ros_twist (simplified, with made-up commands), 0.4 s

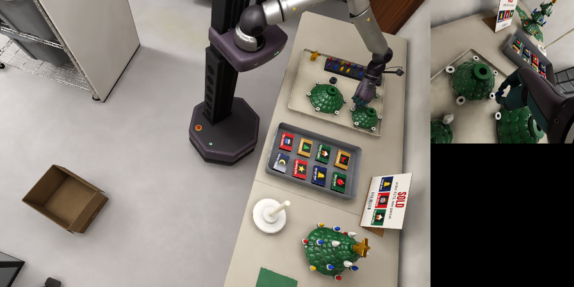R 537 337 913, 0 1 -100, 61 -79 -1, 2, tips 15 34 124, 17 58 125, 7 45 63, -10 43 55, -22 42 50. Base. Camera 666 -672 1953, -31 28 -91, 58 81 5

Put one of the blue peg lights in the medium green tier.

twist: {linear: {x: 0.002, y: 0.004, z: -0.030}, angular: {x: 0.00, y: 0.00, z: 0.00}}
gripper: {position: 0.000}
thumb: {thumb_x: 0.000, thumb_y: 0.000, thumb_z: 0.000}
index: {index_x: 0.000, index_y: 0.000, index_z: 0.000}
middle: {middle_x: 0.000, middle_y: 0.000, middle_z: 0.000}
ring: {ring_x: 0.000, ring_y: 0.000, ring_z: 0.000}
little: {little_x: 0.000, little_y: 0.000, little_z: 0.000}
cmd_vel: {linear: {x: 0.000, y: 0.000}, angular: {z: 0.000}}
